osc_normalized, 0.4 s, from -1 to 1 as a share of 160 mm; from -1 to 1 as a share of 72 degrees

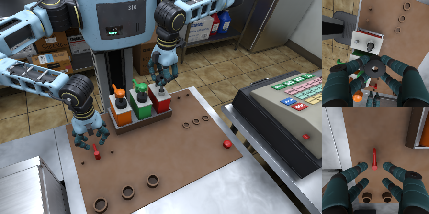R 463 -248 103, 6 1 -100, 0 100 1, 28, tips 18 -22 131, 19 22 131, -19 22 131, -19 -22 131. L 401 33 238, 0 -1 -100, 97 25 0, 20, tips 19 17 130, 19 -19 130, -19 -18 130, -19 17 130. Base. Camera 862 -257 703, -55 36 -75, 46 88 9

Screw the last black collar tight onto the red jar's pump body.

[-0.001, -0.013, -0.069, -0.003, -0.004, 0.001, 0.49, 0.000, 0.000, 0.000, 0.000, 0.000, 0.000, 0.000, 0.000, 0.000, 0.000, 0.000, 0.000, 0.000, 0.000, 0.000, 0.000, 0.000, 0.000, 0.91, 0.000, 0.019, 0.012, 0.000, -0.031, 0.025, 0.000, -0.031, 0.019, 0.000, 0.031, 0.019, 0.000, 0.000, 0.000]
